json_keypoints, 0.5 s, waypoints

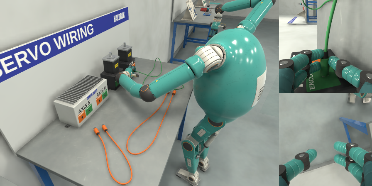R 267 -467 196, 1 1 -100, 0 100 1, 27, tips 0 -22 145, 12 21 147, -12 21 147. L 576 173 46, 38 -88 -27, -8 26 -96, 8, tips 0 13 144, 12 -10 146, -12 -14 146. Base. Camera -285 1066 699, 55 -61 -57, -75 -67 0
{"right": {"points": [265.9, -468.0, 315.7, 266.9, -490.5, 195.5, 266.8, -443.9, 195.8], "thumb": [0.0, -22.5, 145.4], "index": [11.5, 21.2, 146.6], "middle": [-11.5, 21.2, 146.6]}, "left": {"points": [529.8, 279.3, 78.6, 574.8, 176.9, 32.9, 576.9, 169.7, 59.6], "thumb": [0.0, 13.0, 143.9], "index": [11.5, -10.3, 145.9], "middle": [-11.5, -13.5, 145.8]}, "base": [0.0, 0.0, 0.000]}

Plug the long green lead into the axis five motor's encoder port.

{"right": {"points": [265.7, -468.1, 315.6, 266.6, -490.4, 195.5, 266.6, -444.0, 195.8], "thumb": [0.0, -22.4, 145.4], "index": [11.5, 21.2, 146.9], "middle": [-11.5, 21.2, 146.9]}, "left": {"points": [529.2, 278.9, 78.8, 574.2, 175.5, 36.7, 575.8, 170.3, 55.9], "thumb": [0.0, 9.9, 141.9], "index": [11.5, -9.9, 144.4], "middle": [-11.5, -10.5, 144.4]}, "base": [-0.3, 0.0, 0.000]}
